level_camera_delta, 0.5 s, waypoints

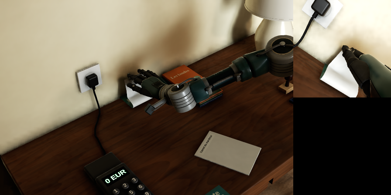R -53 824 1035, -29 86 41, -50 -50 71, 13, tips 55 104 74, 27 144 97, 4 120 123, -18 144 97, -40 123 85. Camera 1758, -3 62 78, 100 6 0

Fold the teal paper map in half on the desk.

R498508504500500499500t500500500i500500500m500500500r500500500
